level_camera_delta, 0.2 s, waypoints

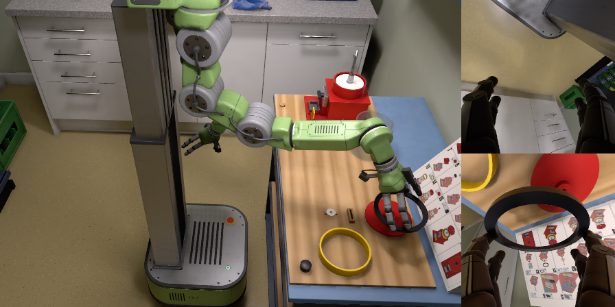R 500 942 753, 50 82 -27, 48 0 88, 126, tips 18 -79 144, 18 79 145, -18 66 149, -18 -68 148. L -120 1327 1398, -43 87 26, -82 -25 -51, 126, tips 18 74 147, 18 -74 147, -18 -74 147, -18 74 147. Base. Camera 1939, 1 70 71, 100 -1 0

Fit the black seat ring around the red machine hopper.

R490430600500496500500t500506502i500490504m500500500r500500500 L500500500501499500500 B500500500
